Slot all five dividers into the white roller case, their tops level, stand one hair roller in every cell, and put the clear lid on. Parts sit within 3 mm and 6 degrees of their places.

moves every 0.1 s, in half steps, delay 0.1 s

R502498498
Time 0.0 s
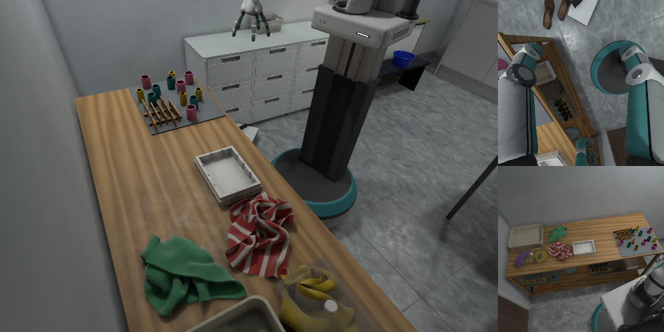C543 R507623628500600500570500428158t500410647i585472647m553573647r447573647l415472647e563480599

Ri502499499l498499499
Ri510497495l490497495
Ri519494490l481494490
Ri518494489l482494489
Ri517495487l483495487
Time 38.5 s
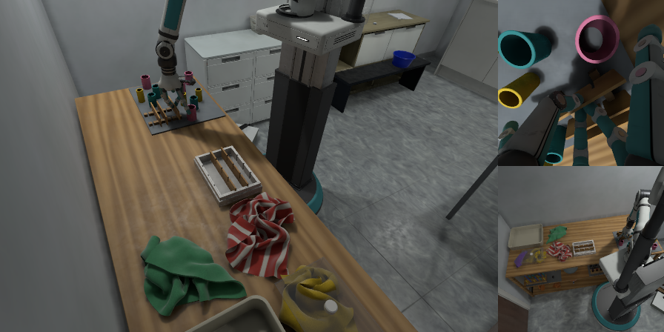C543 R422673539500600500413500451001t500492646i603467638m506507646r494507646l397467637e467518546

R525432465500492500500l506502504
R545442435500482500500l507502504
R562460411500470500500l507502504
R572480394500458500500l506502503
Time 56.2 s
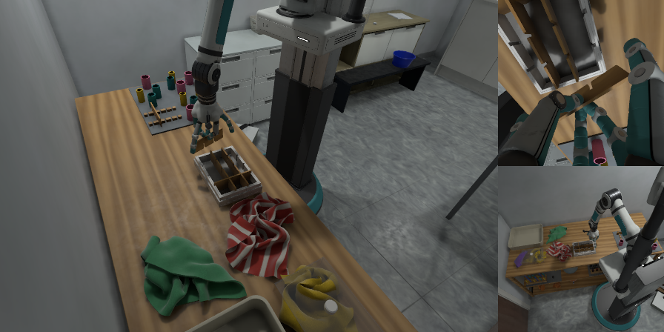C543 R472661461497600504434495575001t500492645i590470644m506507646r494507647l411471645e500507498

R578502415500534498500
R561508431500520500500
R538518457
R519524480498502500500
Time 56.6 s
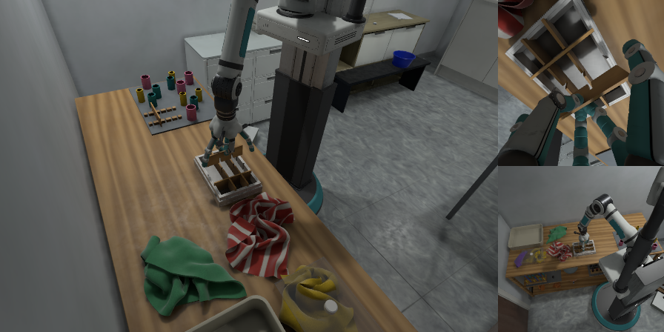C543 R487662443497600505452494588001t500492645i589471645m506507646r495507647l411471645e511511488

R507518495
hold
hold
hold
hold
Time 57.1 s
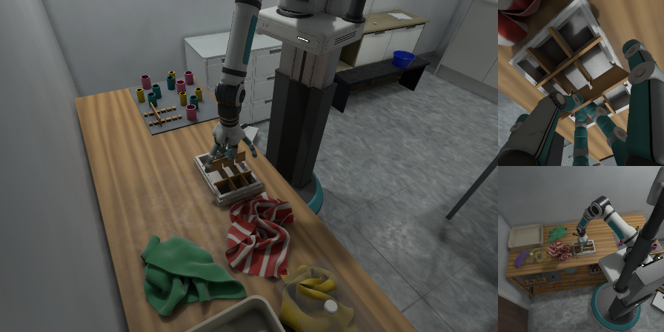C543 R489666441498600504453495588001t500492645i589471645m506507646r495507647l411471645e513515485

hold
R498498504
R497498506
hold
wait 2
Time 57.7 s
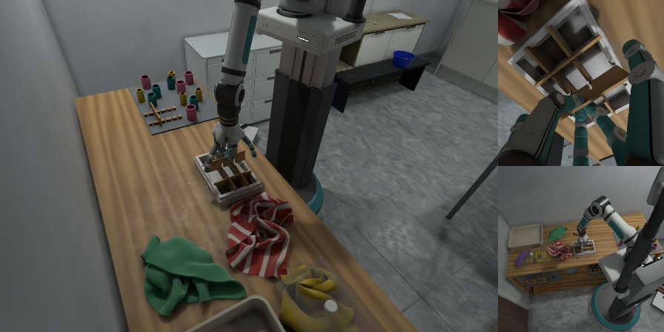C543 R488666442498600504453495588001t500492645i589471645m506507646r495507647l411471645e512515486

R500498502
R500500502500502500500
R500502502
R500504502
R500504502498500500500
R500504502
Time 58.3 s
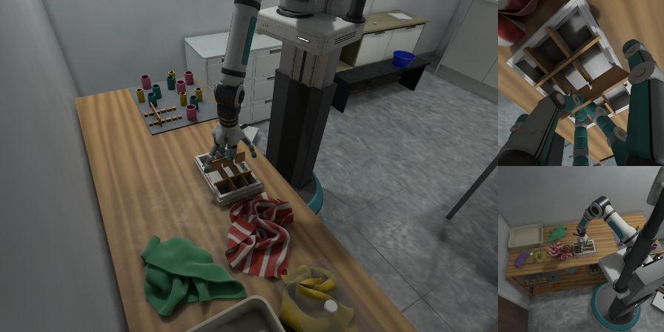C543 R488667442498600504453495588001t500492645i589471645m506507646r495507647l411471645e512516485

R499506504
R499508504
R500508502t499521486r514481483
R500508502498500502500
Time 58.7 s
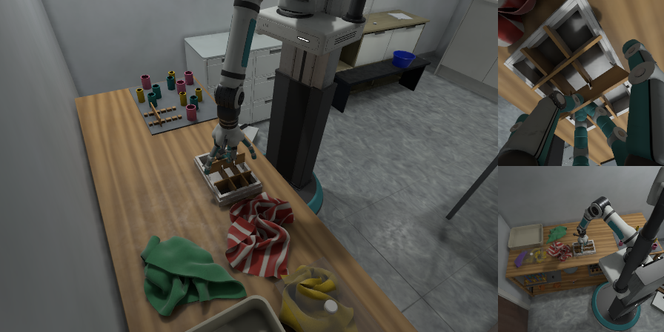C543 R488668442498600504453496588001t500492645i589471645m506507646r495507647l411471645e512517485

R502510502
R501510504
R502510502
R500508502
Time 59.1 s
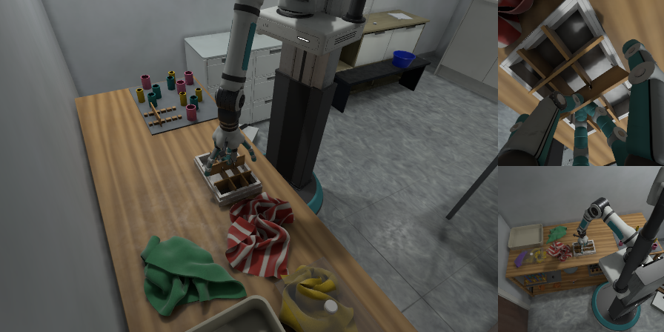C543 R488671442497600503453496588001t500492646i589471645m506507647r495507647l411471645e511518484

R500508502500500502500
R499508504
R501510504
R501510504498500500500
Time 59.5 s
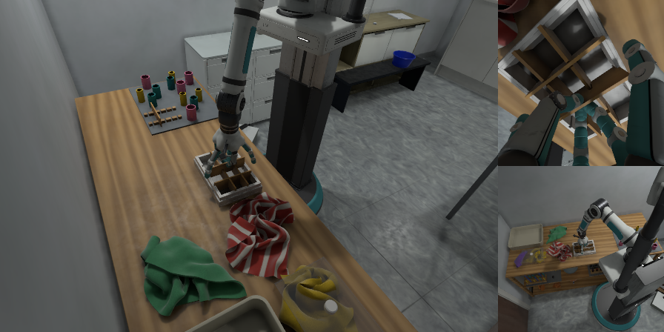C543 R488673442496600503453496588001t500492646i589471645m506507647r495507647l411471645e511520483

R502510502
R500508502
R500508502
R500508502
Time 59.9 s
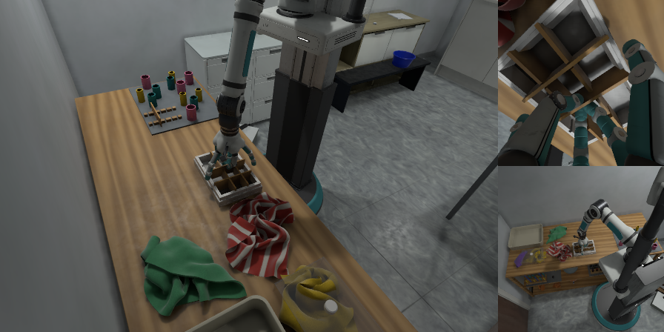C543 R488676442496600502453496588001t500492646i589471645m506507647r495507647l411471645e511523483

R500508502
R499508504
R499506504
R500502502
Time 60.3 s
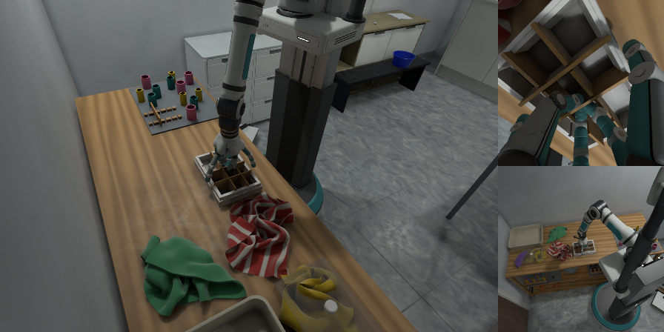C543 R488678442496600502453496588001t500492646i589471645m506507647r495507647l411471645e511524482

Rt499521485m489482487
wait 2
Rt500511493m494491494r507490492
Rt500501500m500500499r501500500
Rt500499500m500501500r500501500
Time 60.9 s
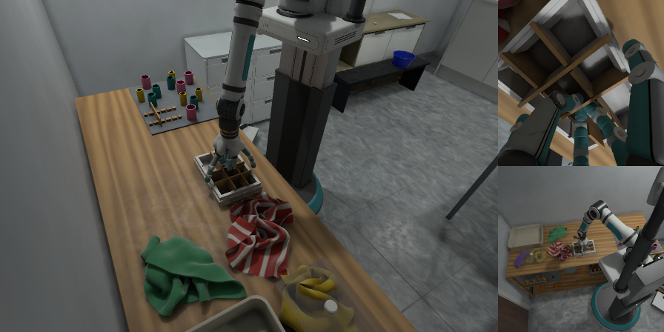C543 R488678442496600502453496588002t500492646i589471645m506508647r494508647l411471645e511524482

hold
Rt500499499m500500499r500500499
Rm501500499r500500499
Rt500496499i502500499m502503499r498503499l498500499
Rt500494500i511496494m502503500l488496494
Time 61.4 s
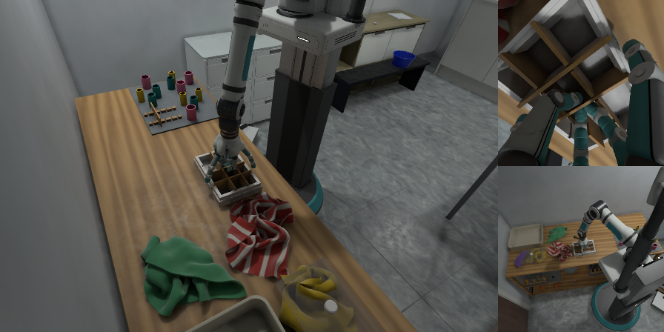C543 R488678442496600502453496588006t500490646i589471645m507509647r493509648l411471645e511525482

Rt500495501i516495491l484495491
Rt500498501i513496492m502503501l485495490
R499490504i512496491l490497492
R499472504t500501500i509497493m503503501r499501500l491497493
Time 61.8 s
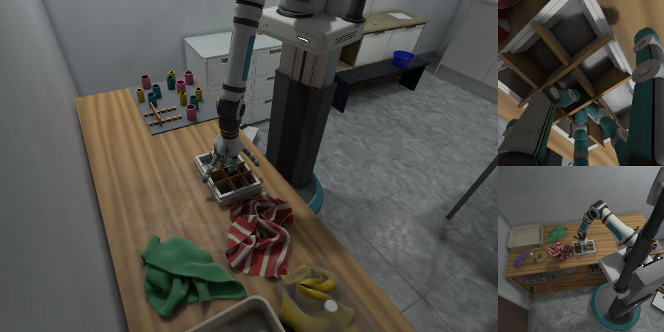C543 R488678442496600502453496588013t500484647i604466636m508511646r492512647l395466636e511524482

R493458509500498500500i507498494m501501501
R481454520500496500500m500499500
R463462540500490500500l498499498
R440476559500478500500l499500499
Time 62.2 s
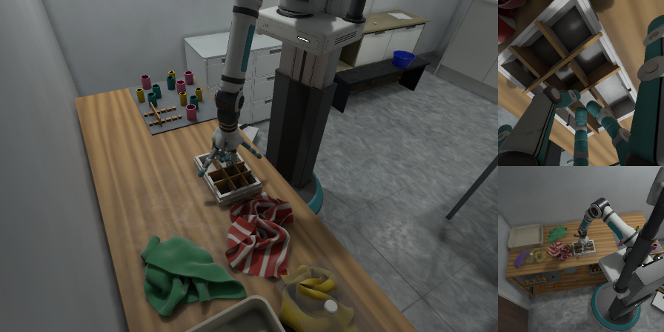C543 R486671444496600502452496588015t500485647i612464630m510513647r491512647l388464630e510518485

R423490577500464498500
R414496588500448498500
R408498591500438498500
R407498593500436500500
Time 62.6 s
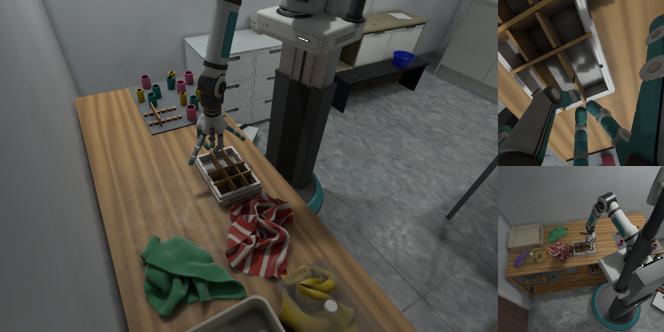C543 R471668459497600501431497572014t500485647i612464629m509512647r491512647l387464629e500514494

R407498595500436500500
R407498593500434498500
R407498593500434498500
R407498593502434500500
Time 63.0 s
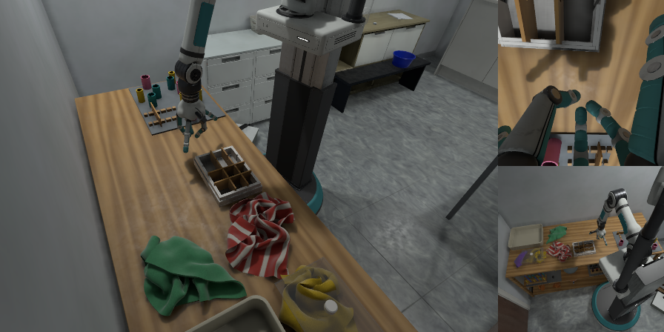C543 R451668478498600499405498532014t500485647i612464629m509512647r491512647l387464629e486513507

R407498593502434500500
R408498591502434498500
R408498591502438498500
R410498589502444500500
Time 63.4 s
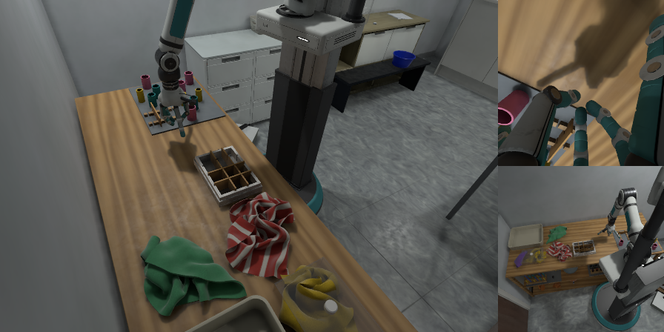C543 R428668500500600499402500478014t500485647i612464629m509512647r491512647l387464629e473518524

R421502581502458500500
R435508566502474500500
R454514546502486502500
R474522527
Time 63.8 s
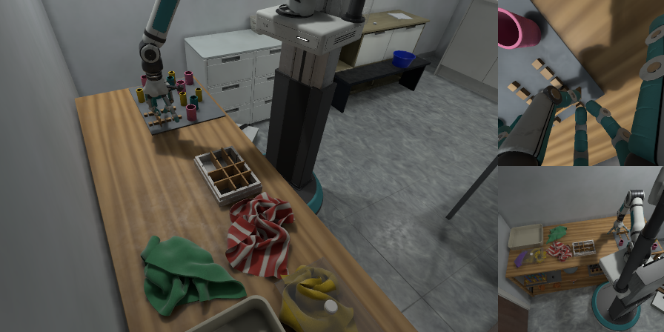C543 R413669515501600500411501454014t500485647i612464629m509512647r491512647l387464629e468522532

R491520511
hold
R502500500
hold
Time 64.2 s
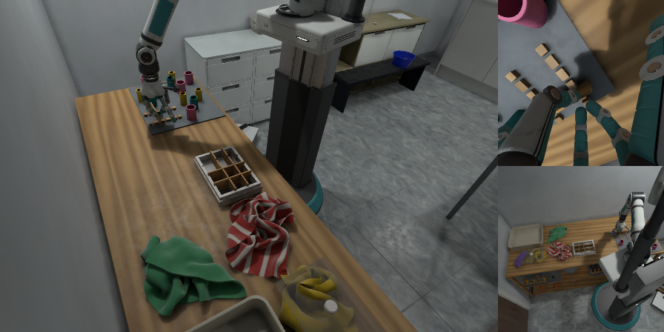C543 R410673519500600500412500452014t500485647i612464629m509512647r491512647l387464629e466526534

hold
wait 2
R504498499
hold
hold
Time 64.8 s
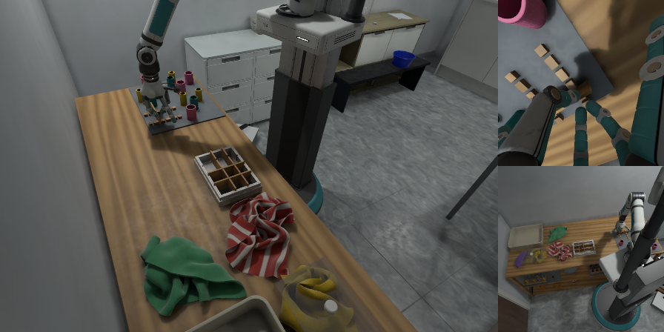C543 R410673518500600500412500452014t500485647i612464629m509512647r491512647l387464629e466526534

hold
R502508502
R502518502
R500522502
R500518500
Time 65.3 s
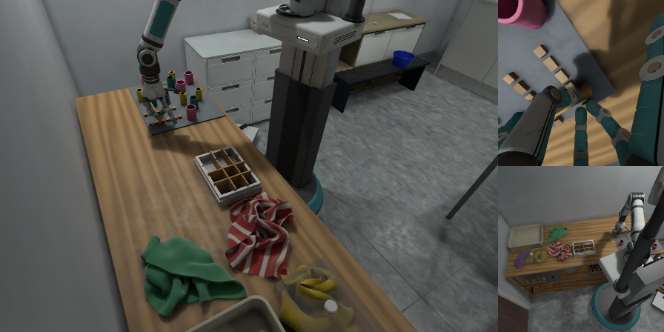C543 R410675518500600501412500452014t500485647i612464629m509512647r491512647l387464629e466528534

R502512500
R502502500
hold
hold
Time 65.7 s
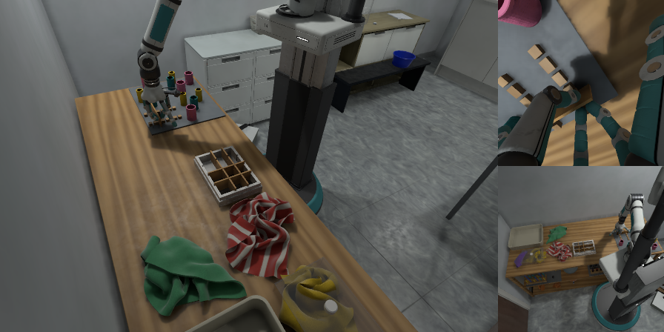C543 R410678518500600501412500452014t500485647i612464629m509512647r491512647l387464629e465531534

R502500500t500502500m499499500r501499500
R502502500t500505500m497496500r503496500
hold
Rt500505500m497496500r503496500
R502498502t500505500m496496500r503495500
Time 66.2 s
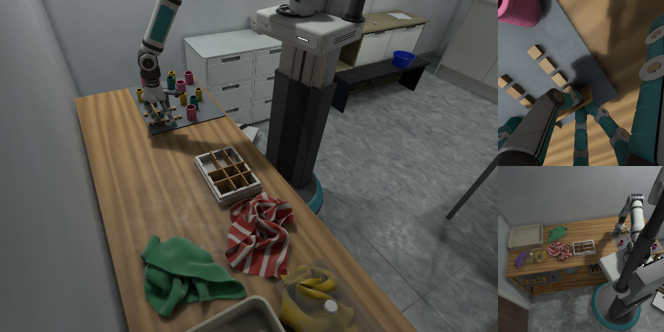C543 R410678518500600501412500452008t500489647i612464629m508510647r493510647l387464629e465531534

Rt500500499m498498500r504495501
Rt500505496m496495496r504495496l501500501
R502498500t500514491i495501504m491489491r508489490l505501504
R502492500t500522485i494502505m487484486r512484485l506502505
